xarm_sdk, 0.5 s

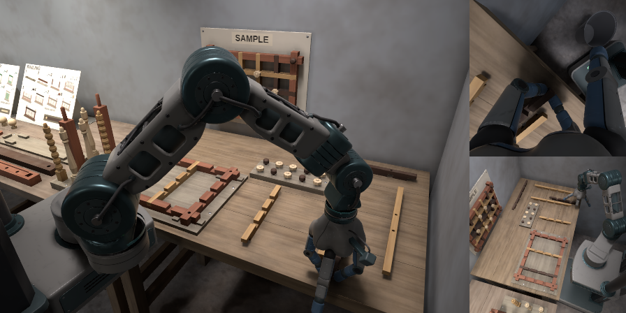R 300 -474 825, 1 0 -100, -10 99 0, 10, tips 0 -15 156, 105 0 153, 0 14 156, -115 0 146. Base. Camera -240 -612 1410, 71 51 -48, 56 -82 -3
arm.set_servo_cartesian([300.2, -474.3, 825.2, 179.9, 0.3, -174.0])
arm.set_gripper_position(51)
arm.move_thumb(0.0, -14.5, 155.9)
arm.move_index(105.3, 0.0, 152.6)
arm.move_middle(0.0, 14.2, 156.2)
arm.move_ring(-114.8, 0.0, 145.7)
base.move(0.0, 0.0, 0.0)

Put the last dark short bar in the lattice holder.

arm.set_servo_cartesian([291.8, -477.8, 825.1, 179.9, 0.1, -174.0])
arm.set_gripper_position(0)
arm.move_thumb(0.0, 3.0, 146.1)
arm.move_index(102.6, 0.0, 153.5)
arm.move_middle(0.0, -11.8, 139.2)
arm.move_ring(-108.0, 0.0, 150.5)
